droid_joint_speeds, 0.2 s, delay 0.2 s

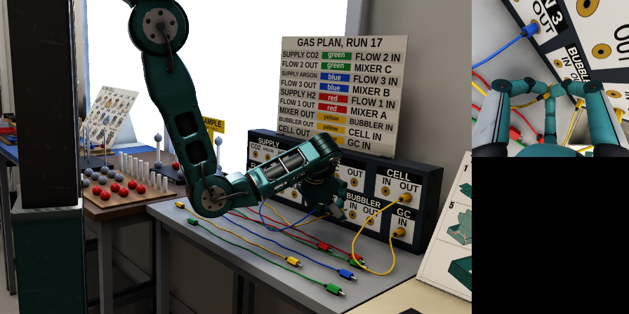R joints 3 12 104 42 -103 39, 554 86 74, 70 24 -68, 60 -72 36, 10, tips 0 -14 137, 6 4 133, -16 9 137. Torso joints 725. Base. Camera -50 -882 456, 31 93 -22, 95 -31 3

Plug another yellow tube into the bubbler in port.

[-0.10, 0.14, -0.43, -0.08, 0.23, -0.26, 1.00, 0.000, 0.000, 0.000, 0.000, 0.000, 0.000, 0.000, 0.000, 0.000, 0.000, 0.000, 0.000, 0.00]
